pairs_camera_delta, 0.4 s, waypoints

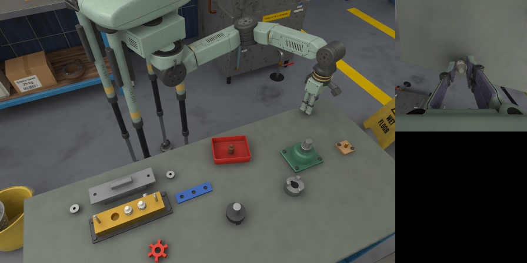R 451 -101 1080, 2 65 76, -78 49 -39, 22. Base. Camera 1670, -2 -64 -77

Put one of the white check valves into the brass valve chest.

position x=-4 y=-43 z=-53 rotation rx=-0.5 ry=+7.8 rz=+3.3 grip=-5
